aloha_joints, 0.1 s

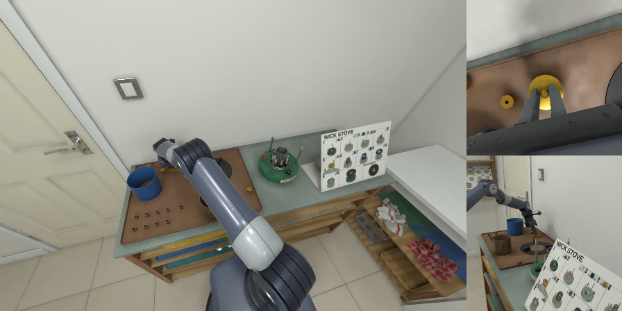R joints -26 74 39 -12 50 33, 709 282 31, 34 -1 -94, 0 -100 1, 19. Torso joints 519. Base. Head -16 45. Camera 20 133 747, 68 -19 -71, -27 -96 0
[-0.459, 1.297, 0.679, -0.208, 0.870, 0.573, 0.17, 0.519, 0.000, 0.000, 0.000, -0.274, 0.790]

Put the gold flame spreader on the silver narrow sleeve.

[-0.458, 1.297, 0.679, -0.208, 0.870, 0.573, 0.00, 0.519, 0.000, 0.000, 0.000, -0.274, 0.790]
